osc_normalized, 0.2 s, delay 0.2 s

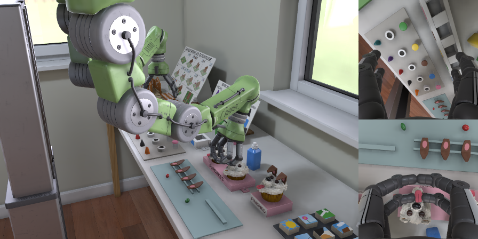R 444 -3 80, -36 -4 -93, -9 100 0, 0, tips 18 -8 130, 18 5 130, -18 13 130, -18 -13 129. L 415 539 167, 0 0 -100, 86 -50 0, 126, tips 18 74 147, 18 -74 147, -18 -74 147, -18 74 147. Base. Camera -33 -890 639, 33 87 -37, 93 -36 -2

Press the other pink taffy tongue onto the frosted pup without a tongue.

[0.001, 0.003, 0.001, -0.004, 0.001, -0.006, 1.00, 0.000, 0.000, 0.000, 0.000, 0.000, 0.000, 0.000, 0.000, 0.000, 0.000, 0.000, 0.000, 0.000, 0.000, 0.000, 0.000, 0.000, 0.000, -1.00, 0.000, 0.000, 0.000, 0.000, 0.000, 0.000, 0.000, 0.000, 0.000, 0.000, 0.000, 0.000, 0.000, 0.000, 0.000]
